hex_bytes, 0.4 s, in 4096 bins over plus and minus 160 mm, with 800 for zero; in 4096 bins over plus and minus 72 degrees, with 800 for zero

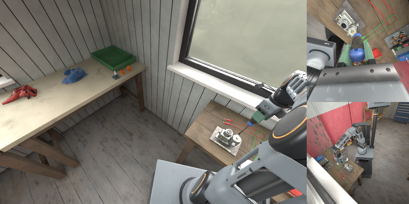R 482 431 287, 0 100 -1, 96 0 28, 31. Base. Head 12 49. Camera 1476, 0 75 66, 100 0 0

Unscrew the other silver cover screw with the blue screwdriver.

7ED8078828067FDA37C51800800800800800
